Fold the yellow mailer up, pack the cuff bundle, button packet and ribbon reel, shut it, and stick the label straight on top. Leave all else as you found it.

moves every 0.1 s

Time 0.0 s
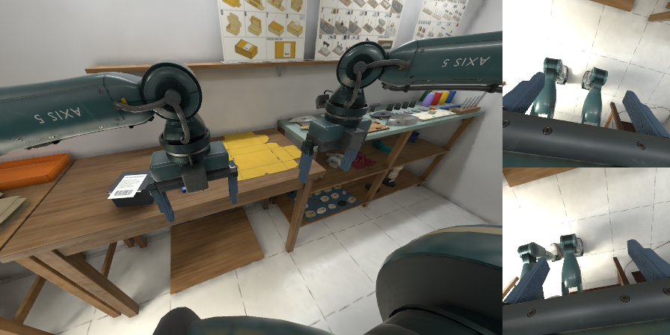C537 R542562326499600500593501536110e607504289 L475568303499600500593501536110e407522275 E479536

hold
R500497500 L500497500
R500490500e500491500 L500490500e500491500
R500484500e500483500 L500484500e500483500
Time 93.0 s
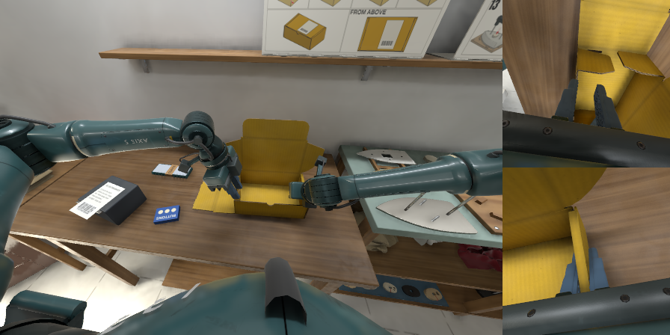C543 R543615344505578563600500492009e603537288 L487596327530595504523488597020e400543304 E508542

L467495512507537505500
L466498512507539506500
L465500511507539507500
L464503510507539507500
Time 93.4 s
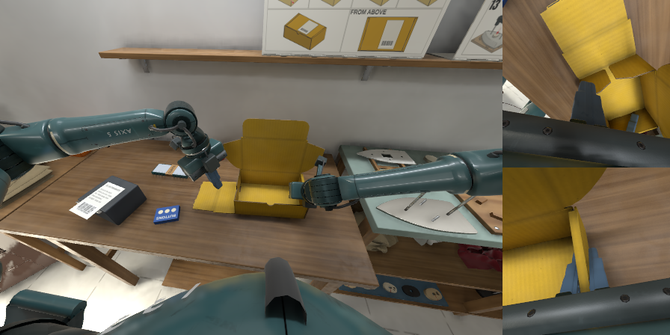C543 R543615344505578563600500492009e603537288 L472595331522598499572484568000e394542299 E508542

L461510508506539508500
L457516507505539510500
L454521506505538511500e487500488
L456524505505536510500
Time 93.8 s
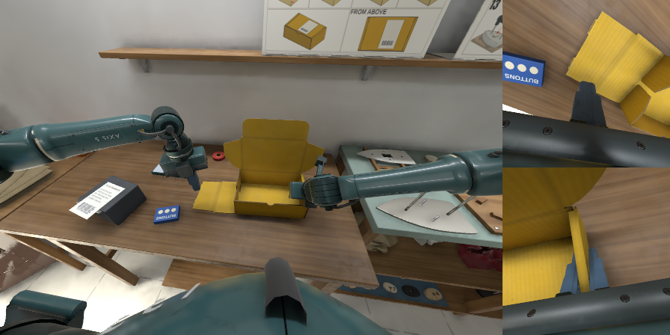C543 R543615344505578563600500492009e603537288 L454602334507600498598493518000e389543295 E508542

L465528504504529508500
L476531502502520506500
L488532502501510504500
L497530501
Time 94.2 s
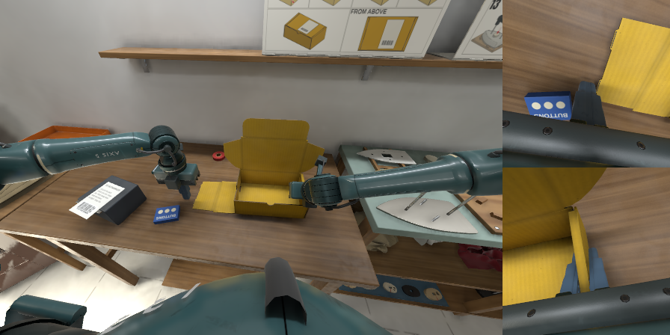C543 R543615344505578563600500492009e603537288 L445615335500600500600500493000e386546291 E508542

L501519500
L500507500500500500500
hold
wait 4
L501499501
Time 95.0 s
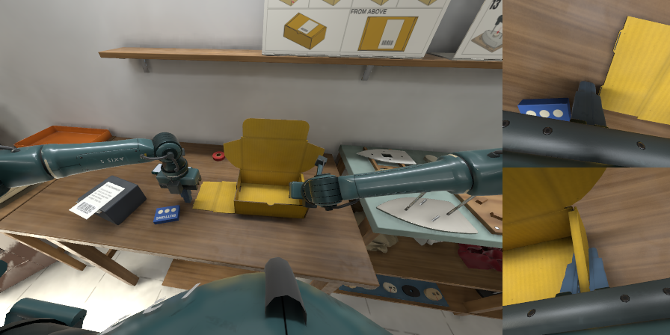C543 R543615344505578563600500492009e603537288 L445618335500600500600500493000e386548292 E508542

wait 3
R501507501
R501509500
R501511500 L500501500
R501512500
hold
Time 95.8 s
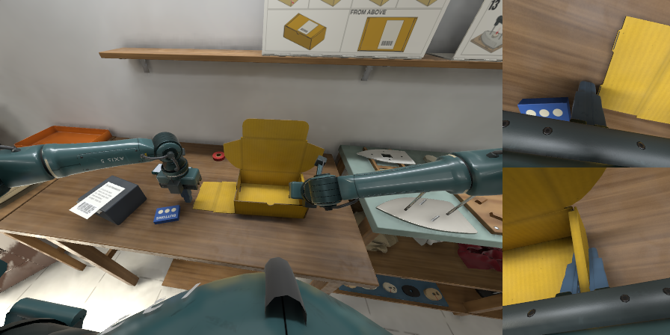C543 R543615344505578563600500492009e603537288 L446618335500600500600500493000e387548292 E508542

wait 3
L500501501
L500502501
L500503501
L500503501
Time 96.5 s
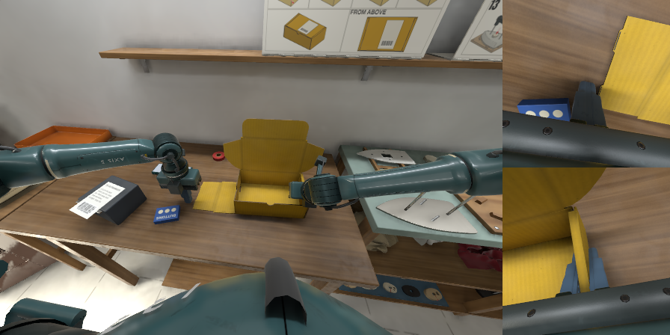C543 R543615344505578563600500492009e603537288 L445618335500600500600500493000e387548292 E508542

L501503501
L501503501
L500503501
L500503501
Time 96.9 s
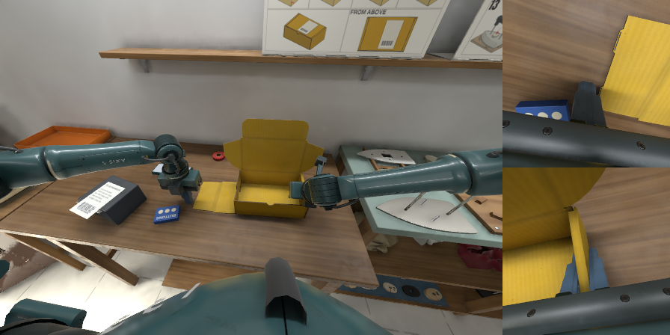C543 R543615344505578563600500492009e603537288 L446619335500600500600500493000e387548292 E508542

L500504501
L500504501
L500501501
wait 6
L501500501
hold
L503500501
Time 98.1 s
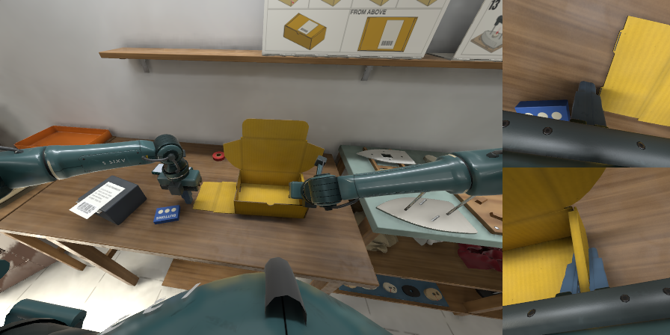C543 R543615344505578563600500492009e603537288 L446619335500600500600500493000e387548292 E508542

L503500501
L503500501
L503500501
L503501501
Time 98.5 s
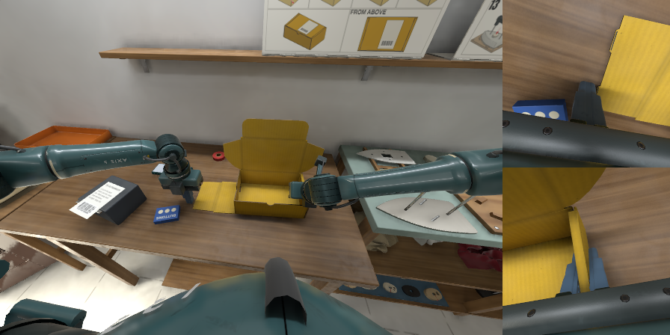C543 R543615344505578563600500492009e603537288 L447619335500600500600500493000e387548293 E508542

L503501500
L503501500
L503501501
L503501501
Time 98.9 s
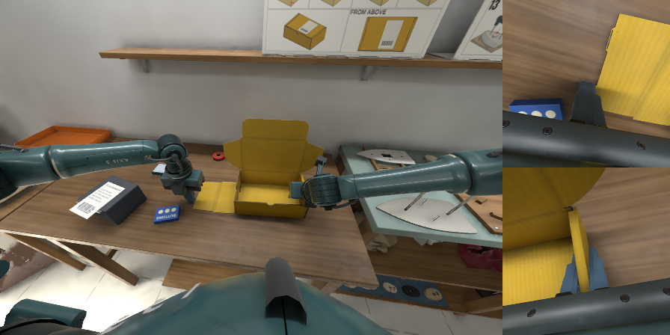C543 R543615344505578563600500492009e603537288 L448619335500600500600500493000e388549294 E508542

L503501501500500500500
L504501500
L500501501
hold
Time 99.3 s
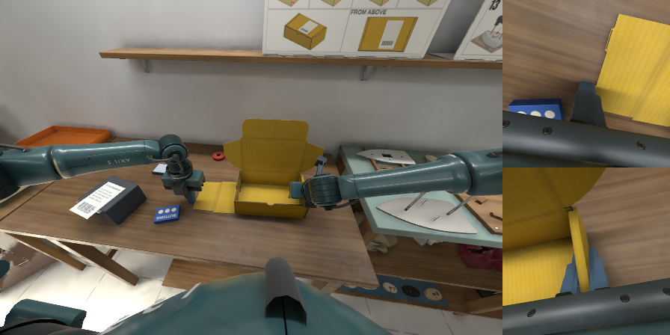C543 R543615344505578563600500492009e603537288 L448619335499600500600501493000e388549294 E508542

hold
hold
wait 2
L500501500500499500500
L500502500
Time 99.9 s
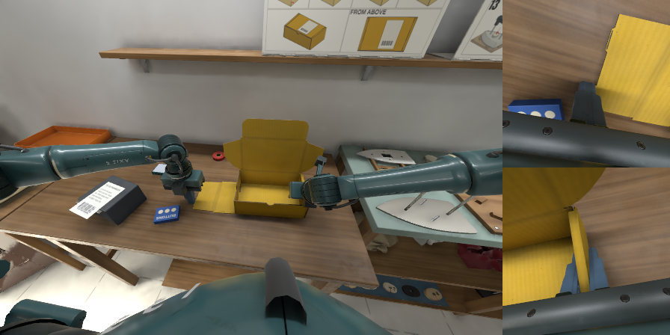C543 R543615344505578563600500492009e603537288 L448619335500600500600500494000e388549293 E508542

L502502500500499499500
L503501501
L504498501500500501500
L504495501500500504500
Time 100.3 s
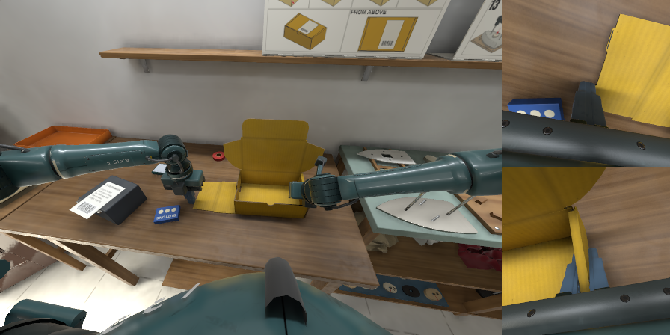C543 R543615344505578563600500492009e603537288 L448619335498600500600502495000e388549294 E508542

L505492501500500505500
L506491500500500506500
L507489500500501507500
L509487500500501508500
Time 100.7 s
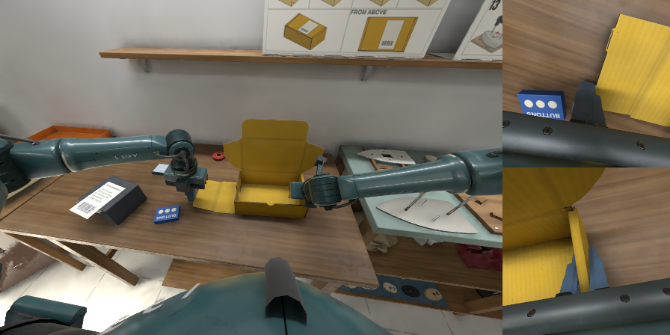C543 R543615344506578563600499492009e603537288 L449614335487599501599513495000e392547297 E508542

L510486500500500509500
L511486500501500510500
L513487500501500510500
L514487500500500510500
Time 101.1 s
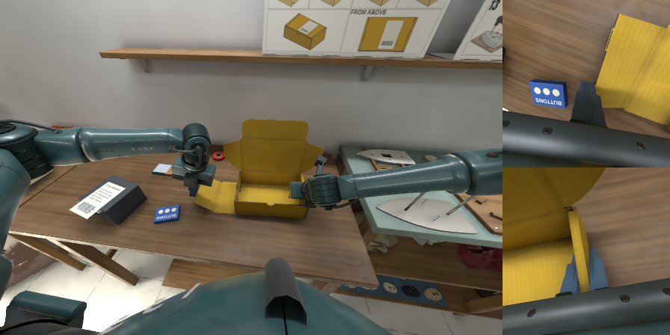C543 R543615344506578563600499492009e603537288 L452608335471596502596529495000e399544303 E508542

L516488500500500510500
L516490500501501510500
L512495500501501506500
hold
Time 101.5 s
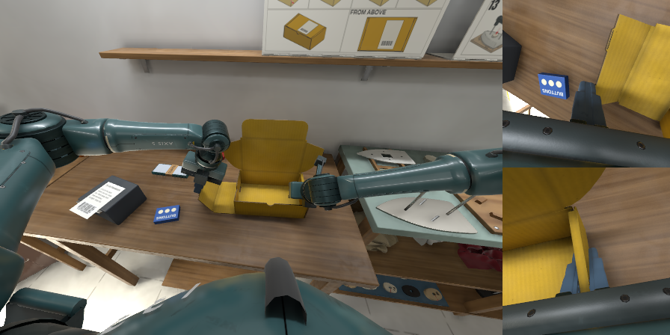C543 R543615344505578563600500492009e603537288 L456604334459591503591541495000e408542309 E508542

hold
hold
L489504502
L475505503499500498500
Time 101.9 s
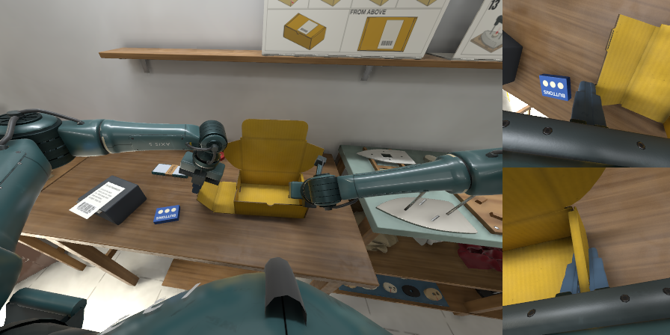C543 R543615344505578563600500492009e602537288 L452604334460592503591540495000e407542308 E508542

L468506503499500497500
L471507503499500494500
L483511503499500485500
L496515502499500477500
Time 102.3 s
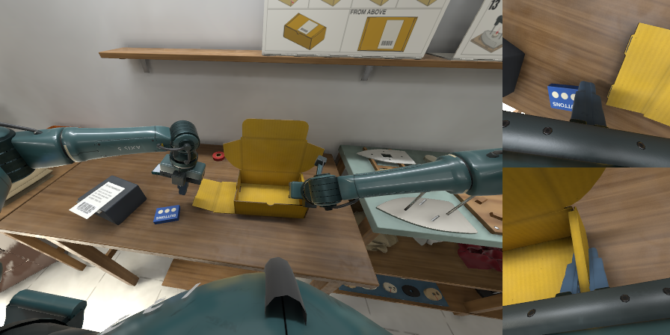C543 R543615344505578563600500492009e603537288 L443607335471596501596529495000e394543300 E508542

L504516501498500474500
L506516501498500473500
L507515501498500472500
L507514501498500472500
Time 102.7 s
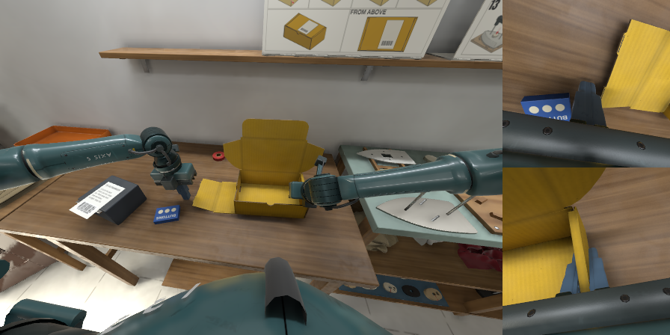C543 R543615344505578563600500492009e603537288 L446615335515599499599485494000e383547288 E508542

L509513501498500473500
L511511502499500476500
L514504502500499485500e497502495
L517495502
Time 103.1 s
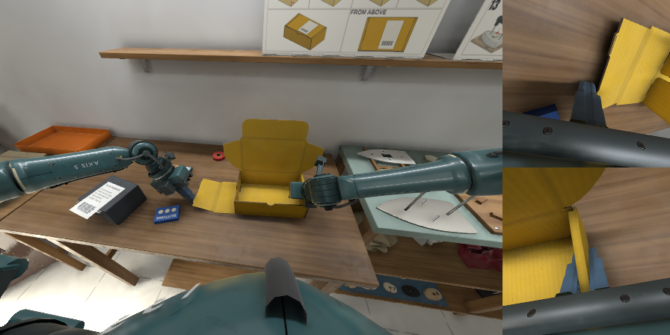C543 R543615344505578563600500492009e603537288 L451617335542591498591458495000e379551282 E508542

L517487503500500499500
L518484504500500500510
R500513500 L517484504501500500506
L514482505501499500509
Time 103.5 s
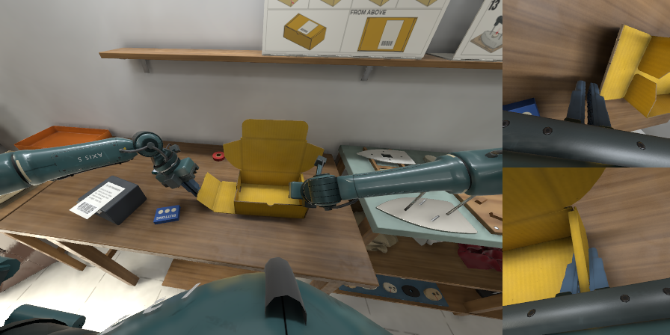C543 R543615344506578563600500492009e603537288 L457610337543590499590457495002e381549285 E508542

L513482506501499500500
L513482506502499500510
L513483506503499500500
L515482506503499499508
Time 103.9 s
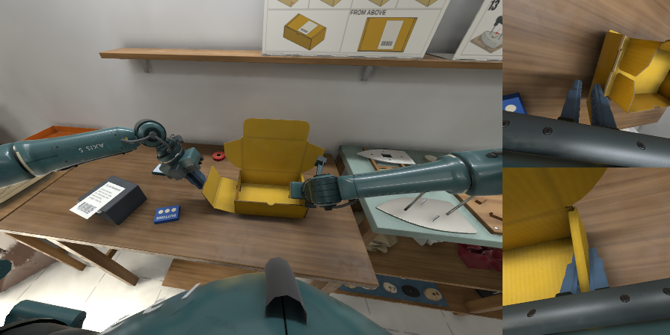C543 R543615344505578563600500492009e603537288 L462602339543590503590457495020e383547287 E508542

L517484506502498498500
L518486506502498498514
L520489506503499497500
L522492504502499497519
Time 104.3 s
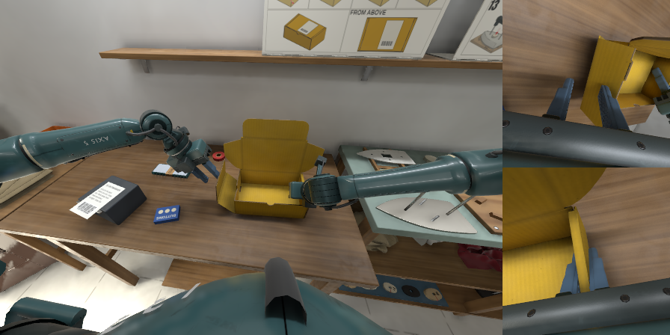C543 R543615344505578563600500492009e603537288 L469596341546589507589454495041e385546291 E508542

L522495502501499497500
L522498501500499496514
L522502500500500495500e508501508
L523504500499500495505
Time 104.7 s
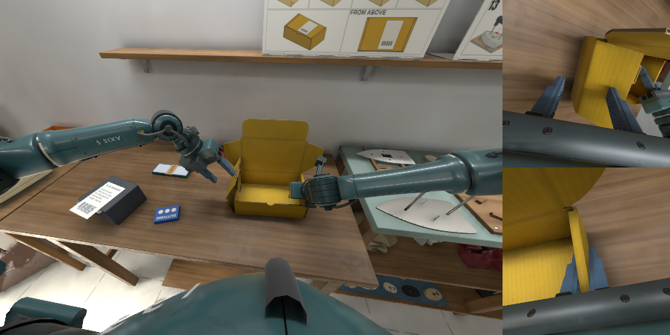C543 R543615344506578563600500492009e603537288 L479596341551586508586449495063e388547294 E508542

L522507500499500495500
L522510500500500494500
L518511500
L516510500500499499500
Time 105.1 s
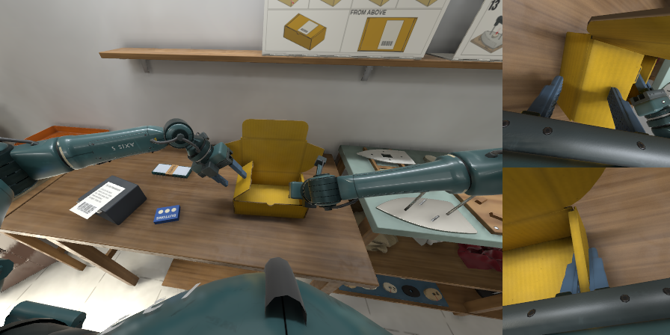C543 R543615344506578563600500492009e603537288 L487599340556582508583444495064e392549297 E508542

L515509500500499500500
L514507500
L509506500501500500500
hold
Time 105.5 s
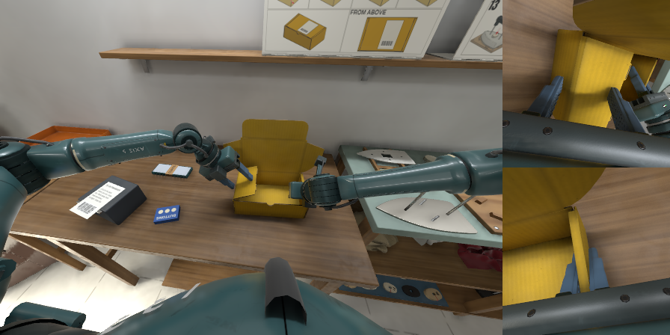C543 R543615344506578563600500492009e603537288 L492601340557582510582444495064e395551300 E508542

L501502500500500500500
hold
L501502501499500501494
L502504501500500507500
L503505501502500513493
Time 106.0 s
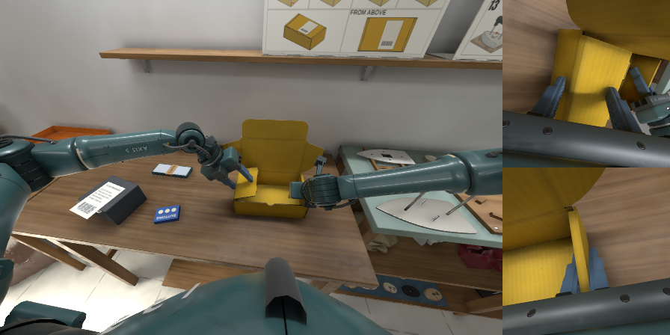C543 R543615344506578563600500492009e603537288 L492602340551585510586449495057e396550301 E508542

L503506501502499515500
L503506501503499515500
L503507502504499515500
L502507503504499515495e523487514
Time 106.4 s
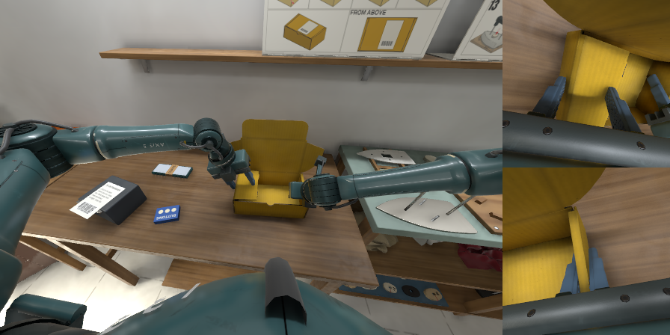C543 R543615344506578563600500492009e603537288 L492603340531594515595470495054e404546307 E508542

L502507504505499515500
L502506505507499514496
L502507506509499512500
L502509507510499511495
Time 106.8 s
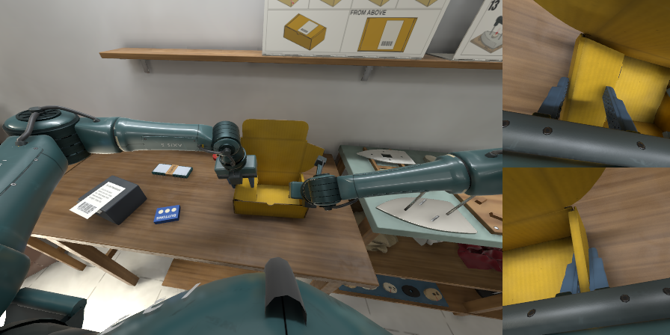C543 R543615344506578563600500491009e603537288 L492605341510596525599491494047e413542312 E508542

L501510508511499510500
L501511509513500508493
L498511509514500507500
L499510509513501505500
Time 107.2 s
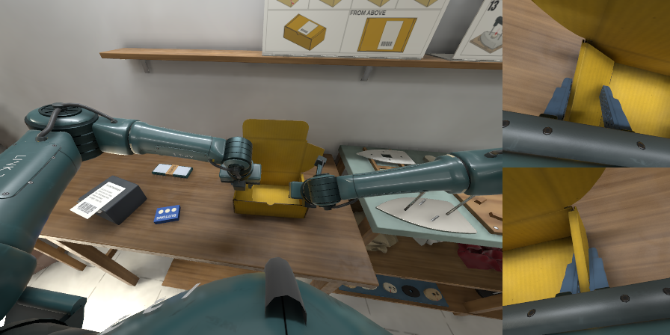C543 R543615344506578563600499491009e602538289 L491608344498590543600505495040e419541314 E508542

L499510508508500503500
hold
R500512500
L500502501
L500502502501501500490
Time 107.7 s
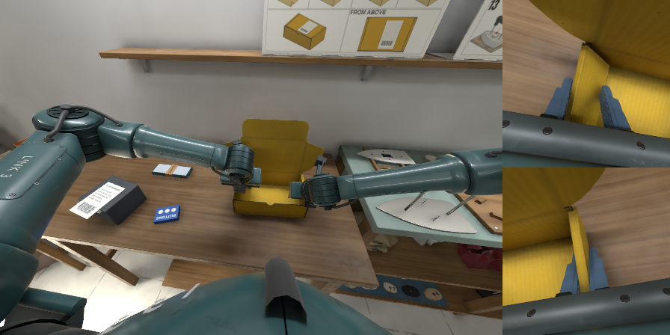C543 R543615344506578563600499491009e602537288 L491610345497588547600507495040e421542314 E508542

L497504504505501501500
L495505506510501503490
L496506506511501502490
L495505505510501501490
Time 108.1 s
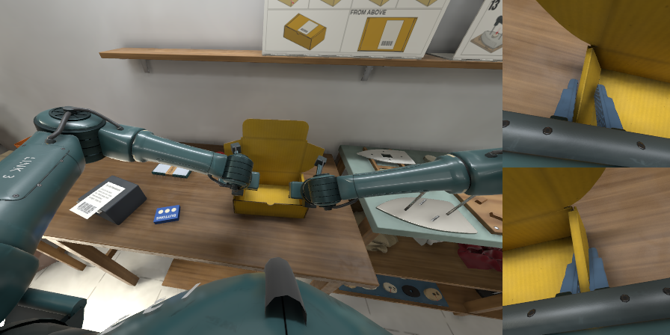C543 R543615344506578563600499491009e603537288 L488611347495582557599510494022e420542314 E508542

L496504504507500498490
L496504503505499497490
L496503503503499498491
L496503503502499499492
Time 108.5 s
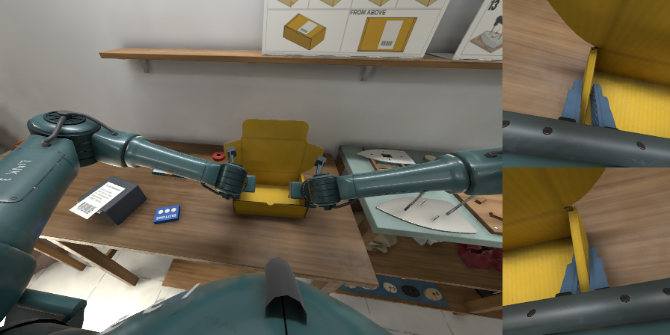C543 R543615344506578563600499491009e602537288 L488611347501577563600505493014e417544313 E508542

L496503503502498499493
L496503503501498499494
L497503504501498499495
L497503504501498499495
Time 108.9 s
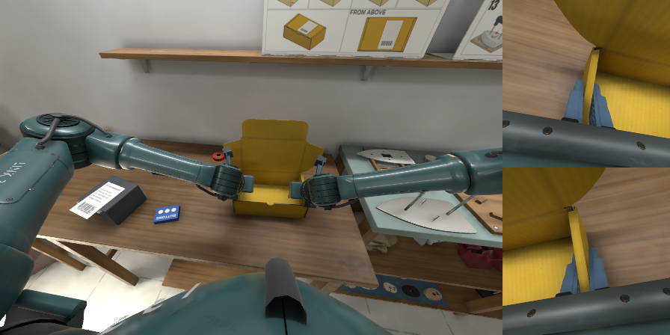C543 R543615344506578563600499491009e602537288 L487611347504577564600500493010e414544312 E508542

L497502504500498499495
hold
hold
L498506504500499500506
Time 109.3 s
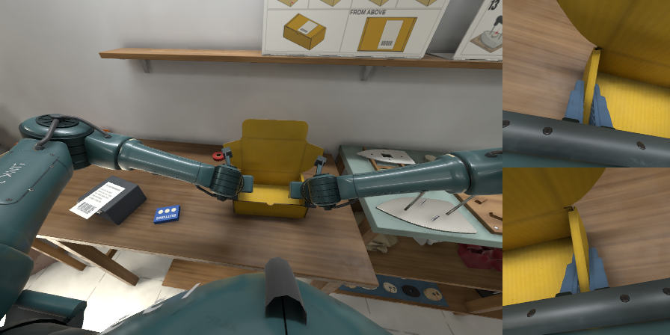C543 R543615344506578563600499491009e602537288 L487611347505577564600500493009e414545312 E508542

L499510504
L499514504
R500513500 L498517503
L498518502498499500506
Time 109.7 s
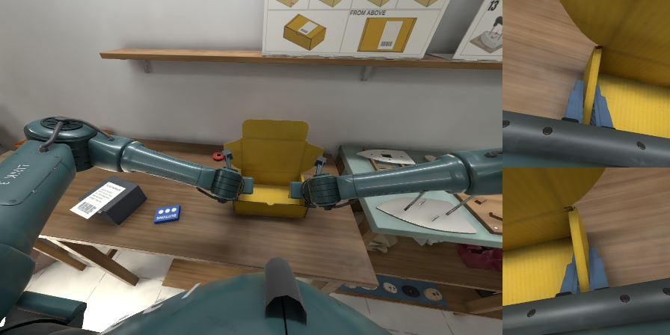C543 R543615344506578563600499491009e602538289 L487613348504575565600500494010e415546312 E508542

L498518501498499500500
L498517501
L498519502
hold
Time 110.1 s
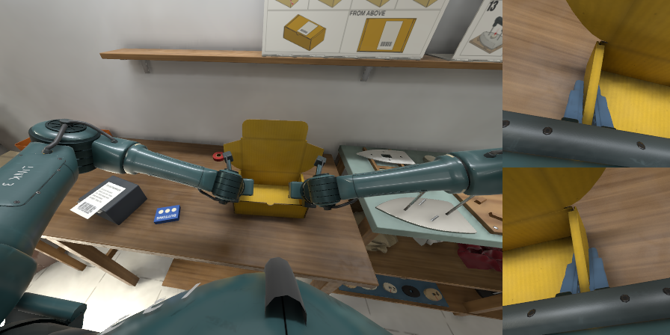C543 R543615345506578563600500491009e602538289 L487615348504576564600500494010e415547313 E508542

L498516502
hold
hold
hold
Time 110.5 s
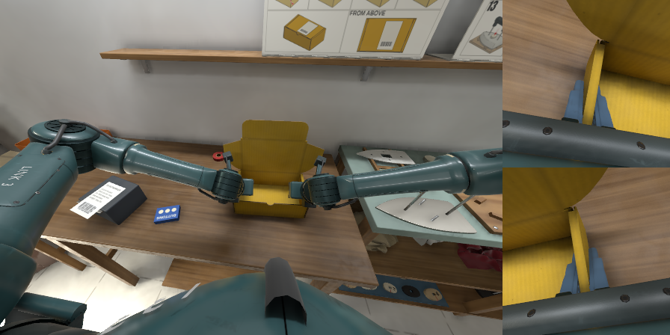C543 R543615345506578563600500491009e602538289 L487615348504577563600499494010e415547313 E508542

R500508500501499500525 L498509502501499500524
R500504500 L499504501
R500499500 L500498501
R501493500 L500492500502500500500
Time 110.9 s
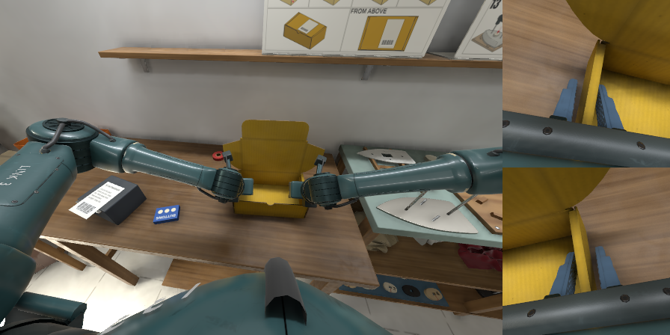C543 R543615344505578562600499492032e603537288 L487615347504578562600500494031e415546312 E508542

R500483497497499500500 L500481496496500500500
R500474493491499501500 L500471491489500501500
R500470490487499501500 L499467487485500501500
R502470489486498501500 L496469487484498501540
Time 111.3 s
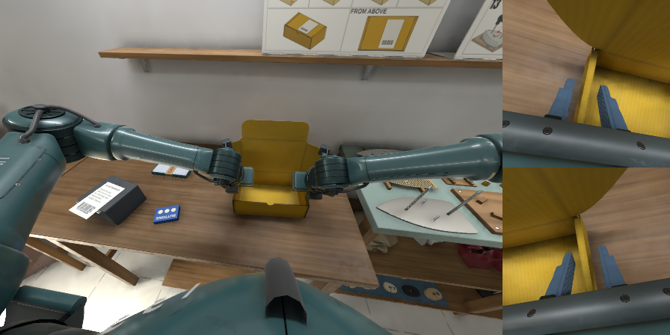C543 R543605341504585553600500493034e604529285 L487604343503586552600500494034e413539311 E508542

R512471489485498505500 L481474492486490499540
R523475489484497509500 L464481498488482496540
R534479490484497513500 L451488502490476495540
R542483491485497516500 L446492505492472495535e464496477
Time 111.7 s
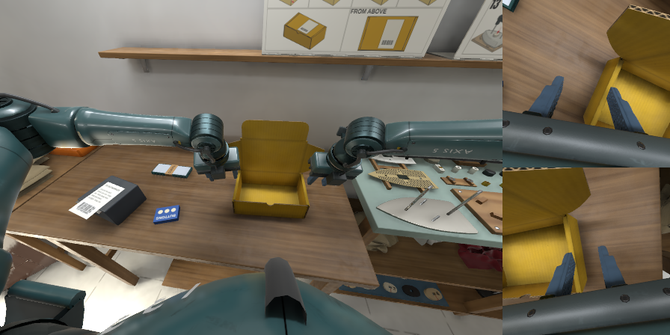C543 R552594336491594533599510496034e615524274 L474595341498593535598495517067e403535305 E508542

R546485491485497517500 L445494508493471495500
R547485491485496517500 L445495510493470494500
R545484491485496516500 L447498515493470494500
R542485491486497515500 L449501520492470495500
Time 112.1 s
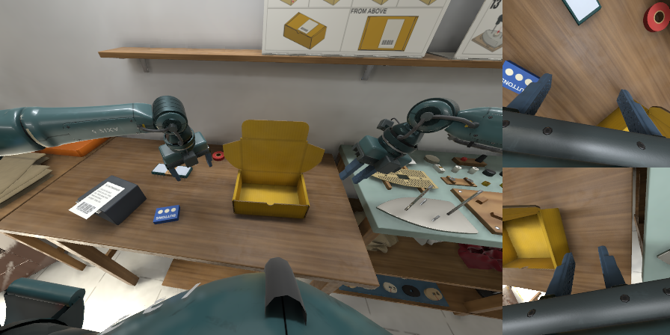C543 R571587332466593511594535496034e626530260 L451593345494597524581491558093e390535295 E508542

R526491495492498510500 L454504527492471495500
R510498498 L458506532493471495500
L459507535493471495500
L461507535493471495500e510501510
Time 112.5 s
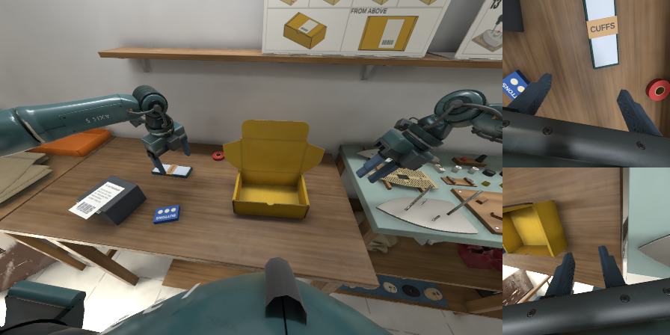C543 R578584331457590504590543495034e627532258 L432595358495599509548494587093e389537294 E508542

L461507536494471495500
L464507534495473495500
L477505521496484497500
L493502507499495499500
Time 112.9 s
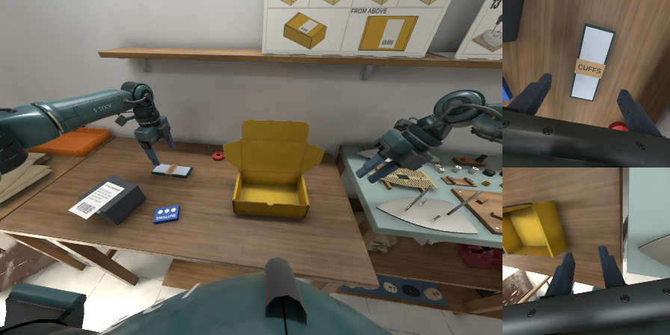C543 R578584330458590504590543495034e627532258 L418597370501600500514500599093e394538299 E508542

R500500500 L500500501
hold
hold
hold
R501499499
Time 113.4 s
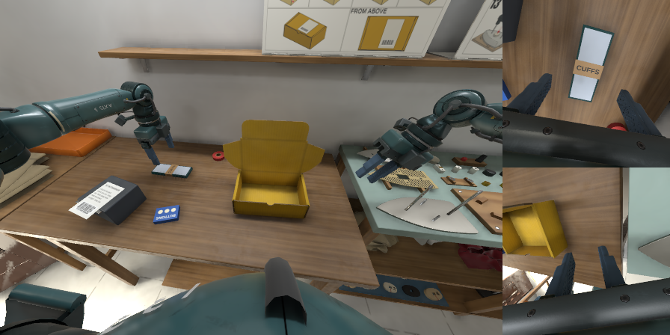C543 R578584331458590504590543495034e627532258 L418597371500600500514500599093e394538299 E508542

R501499499499500500500
hold
hold
L503522501500501500500
